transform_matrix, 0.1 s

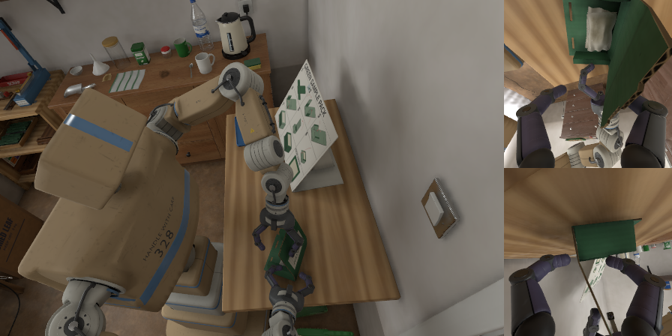R 418 -38 46, 3 84 -54, -97 16 20, 50, tips 0 -33 132, 0 33 132. L 381 -15 138, -6 -42 -91, 99 -14 0, 67, tips 0 43 142, 0 -41 143. Base. Camera 481 -304 922, -21 58 -79, 98 14 -16
right matrix: -0.250 -0.968 0.030 0.418 -0.514 0.159 0.843 -0.038 -0.821 0.196 -0.537 0.046; gripper: 0.050; thumb: 0.000 -0.033 0.132; index: 0.000 0.033 0.132
left matrix: 0.130 0.990 -0.056 0.381 0.898 -0.142 -0.417 -0.015 -0.421 0.004 -0.907 0.138; gripper: 0.067; thumb: 0.000 0.043 0.142; index: 0.000 -0.041 0.143
base: 0.000 0.000 0.000

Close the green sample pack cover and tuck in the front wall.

right matrix: -0.243 -0.969 0.034 0.417 -0.523 0.161 0.837 -0.039 -0.817 0.186 -0.546 0.039; gripper: 0.051; index: 0.000 0.034 0.135
left matrix: 0.113 0.989 -0.094 0.361 0.899 -0.142 -0.414 -0.010 -0.423 -0.038 -0.906 0.131; gripper: 0.066; thumb: 0.000 0.041 0.142
